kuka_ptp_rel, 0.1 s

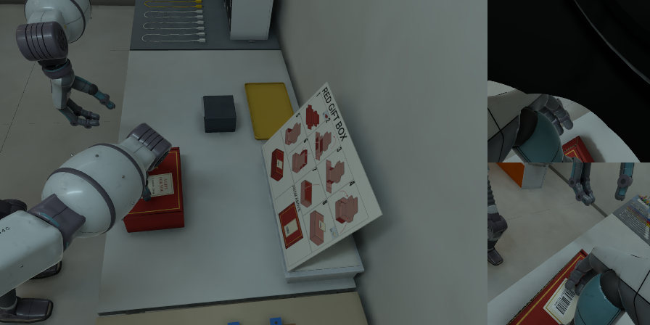R joints 107 41 -105 101 107 -56 -57, 627 -82 99, 4 -16 -99, -29 94 -16, 61, tips 21 16 153, 30 98 155, 6 99 154. L joints 98 43 -83 135 74 -96 -88, 518 99 218, 69 3 -72, 72 2 69, 49, tips 21 -23 153, 30 -93 154, 6 -93 154. Torso joints 491. Base. Camera 768 -699 953, 14 62 -77, 99 -13 8

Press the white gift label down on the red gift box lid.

R: PTP_REL {A1 0.08, A2 0.13, A3 0.06, A4 0.12, A5 0.04, A6 -0.10, A7 0.01}
R: GRIP(64.0)
R: SET_index({index_x -0.3, index_y 2.0, index_z 0.1})
L: GRIP(49.4)
